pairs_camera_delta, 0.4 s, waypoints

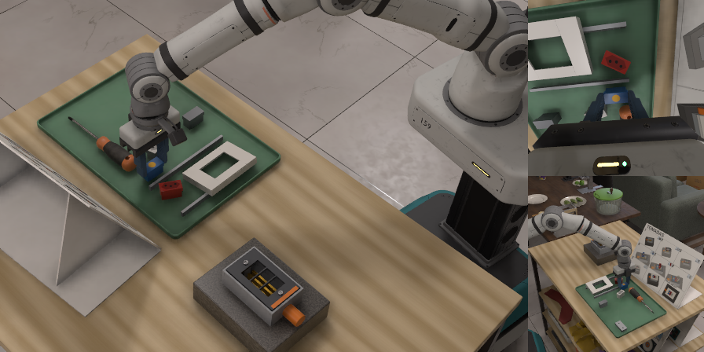R -218 -25 1711, -6 66 75, -70 51 -51, 42. Camera 1320, 6 -66 -75

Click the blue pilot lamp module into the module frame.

position x=+33 y=-13 z=-74 grip=-10
